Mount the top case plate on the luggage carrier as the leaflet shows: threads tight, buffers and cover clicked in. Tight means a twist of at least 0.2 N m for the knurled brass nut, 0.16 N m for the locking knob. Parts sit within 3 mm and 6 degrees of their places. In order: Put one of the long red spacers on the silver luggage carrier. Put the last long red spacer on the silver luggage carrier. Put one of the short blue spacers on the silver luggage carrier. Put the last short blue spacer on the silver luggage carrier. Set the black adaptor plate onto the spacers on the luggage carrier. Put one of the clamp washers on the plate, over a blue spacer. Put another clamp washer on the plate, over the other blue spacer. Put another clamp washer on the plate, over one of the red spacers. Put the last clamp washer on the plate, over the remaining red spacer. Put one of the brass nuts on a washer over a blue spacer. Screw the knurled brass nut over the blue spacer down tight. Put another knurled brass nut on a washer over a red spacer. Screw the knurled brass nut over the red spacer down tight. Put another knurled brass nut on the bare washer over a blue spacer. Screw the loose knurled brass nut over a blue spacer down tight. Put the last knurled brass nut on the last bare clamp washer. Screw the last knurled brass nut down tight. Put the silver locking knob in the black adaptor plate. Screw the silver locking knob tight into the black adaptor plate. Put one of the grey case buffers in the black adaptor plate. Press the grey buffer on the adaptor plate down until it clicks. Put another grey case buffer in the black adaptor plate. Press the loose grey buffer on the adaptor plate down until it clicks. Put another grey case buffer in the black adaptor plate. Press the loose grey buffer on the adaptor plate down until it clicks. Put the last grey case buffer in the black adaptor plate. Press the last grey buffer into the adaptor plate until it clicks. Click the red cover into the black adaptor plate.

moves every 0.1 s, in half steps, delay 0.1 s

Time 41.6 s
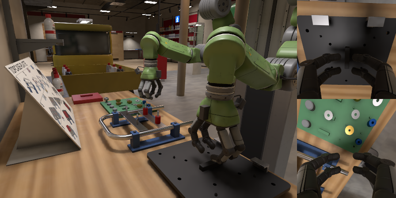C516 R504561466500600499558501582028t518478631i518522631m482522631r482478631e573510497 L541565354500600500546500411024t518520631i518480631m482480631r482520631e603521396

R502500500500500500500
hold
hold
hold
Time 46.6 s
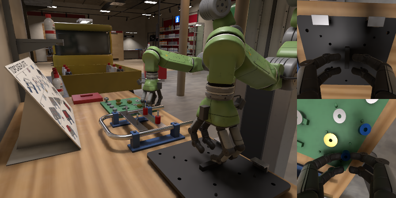C516 R506575475500600500557500582016t518483631i518515631m482512630r482487630e579520499 L541565354500600500546500411024t518520631i518480631m482480631r482520631e603520397

Rt500507496i500489494m500491495r500510494
R500486496t500509497i500487495m500492497r500508497
R499464488i500487494
R497442468500502500500m500494498r500507498
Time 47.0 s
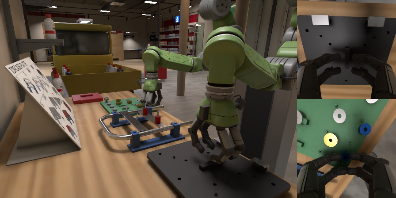C516 R506574475500600500557500582014t518484630i518513630m482507626r482494627e578520499 L541565354500600500546500411024t518520631i518480631m482480631r482520631e603520397

R495430445i500486493
R493428425500502500500
R493432413500504500500
R490442402t500507496i500488493m500495497r500504497
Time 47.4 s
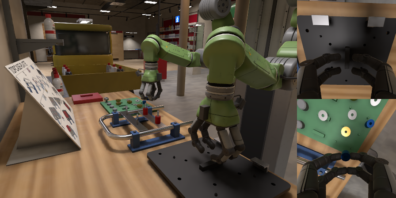C516 R504560462500600500558500581014t518484630i518513631m482507628r482495628e570513495 L541565354500600500546500411024t518520631i518480631m482480631r482520631e603520397

R489454392t500507497i500488494m500496498
R487470384498502500500t500506497i500489494r500503498
R488486378498504500500
R488496376498504500500m500497498
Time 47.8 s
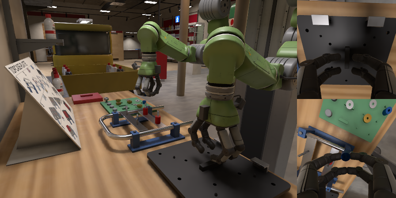C516 R501551439500600501560499580014t518484631i518513631m482507628r482494628e559509482 L541565354500600500546500411024t518520631i518480631m482480631r482520631e603520397

R486498376498504502500r500503498
R486500378
R488502380498502502500
R489506392496504502500
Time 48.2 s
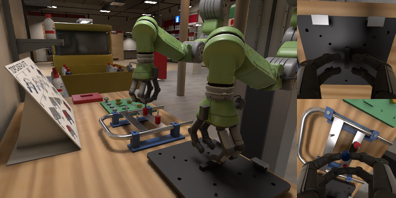C516 R498551416500600501561499579014t518484631i518513631m482507628r482494628e551506469 L541565354500600500546500411024t518520631i518480631m482480631r482520631e603520397

R491508411
R494508441
hold
R500502500
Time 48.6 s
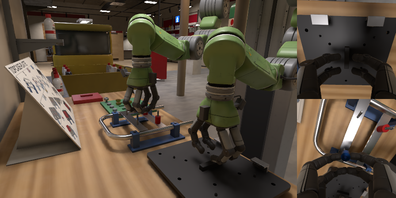C516 R496553396500600501563499578014t518484631i518513631m482507628r482494628e545502455 L541565354500600500546500411024t518520631i518480631m482480631r482520631e603520397

hold
hold
hold
hold
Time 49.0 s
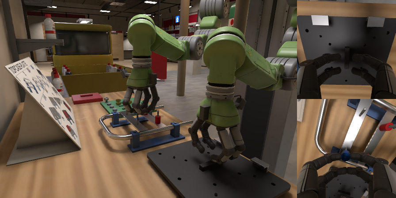C516 R496553396500600500563500578014t518484631i518513631m482507628r482494628e545502455 L541565354500600500546500411024t518520631i518480631m482480631r482520631e603520397

R498500502
hold
hold
hold
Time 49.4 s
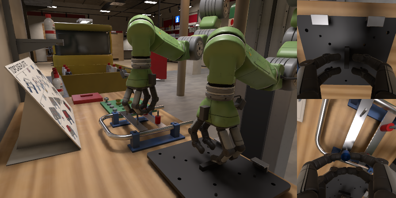C516 R496554396500600500563500578014t518484631i518513631m482507628r482494628e545502455 L541565354500600500546500411024t518520631i518480631m482480631r482520631e603520397

R502500504
R504506504
R504510504
R502514502
R502518502
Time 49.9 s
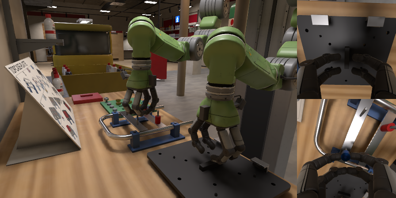C516 R496555396500600500563501578014t518484631i518513631m482507628r482494628e545503456 L541565354500600500546500411024t518520631i518480631m482480631r482520631e603520397

R502524502
R502524502500500500500
R502522502
hold
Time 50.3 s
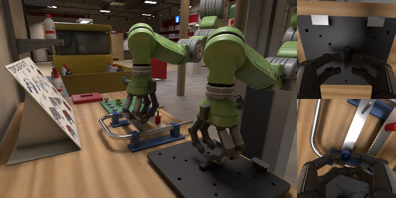C516 R496560396500600500563500578014t518484631i518513631m482507628r482494628e545505456 L541565354500600500546500411024t518520631i518480631m482480631r482520631e603520397

R502504504
Ri500488494m500496498r500504498
Rt500507497i500488493
Ri500487493m500495497r500505497
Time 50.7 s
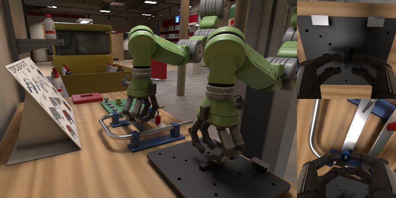C516 R496561396499600500563500578014t518484630i518513631m482507628r482494628e545506456 L541565354500600500546500411024t518520631i518480631m482480631r482520631e603520397

R502500504
R502496504
hold
hold
R502500502i500488493m500495498
